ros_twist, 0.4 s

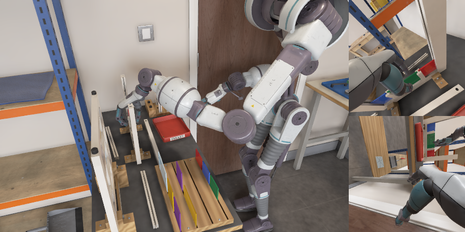R 299 -269 -20, 37 -63 -69, 86 52 -1, 119, tips 21 -14 152, 30 130 154, 6 130 154. L 739 33 103, -2 -3 -100, -100 -3 2, 31, tips 22 -32 153, 30 -84 155, 5 -84 154. Base. Camera 643 1110 774, -9 -85 -53, -99 13 -4

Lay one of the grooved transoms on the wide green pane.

right_twist: {linear: {x: 0.000, y: 0.000, z: 0.000}, angular: {x: 0.00, y: 0.00, z: 0.00}}
right_gripper: {position: 0.119}
right_thumb: {thumb_x: 0.000, thumb_y: 0.000, thumb_z: 0.000}
right_index: {index_x: 0.000, index_y: 0.000, index_z: 0.000}
right_middle: {middle_x: 0.000, middle_y: 0.000, middle_z: 0.000}
left_twist: {linear: {x: 0.053, y: 0.002, z: 0.068}, angular: {x: -0.08, y: -0.01, z: 0.15}}
left_gripper: {position: 0.031}
left_thumb: {thumb_x: 0.000, thumb_y: 0.000, thumb_z: 0.000}
left_index: {index_x: 0.000, index_y: 0.000, index_z: 0.000}
left_middle: {middle_x: 0.000, middle_y: 0.000, middle_z: 0.000}
cmd_vel: {linear: {x: 0.000, y: 0.000}, angular: {z: 0.000}}
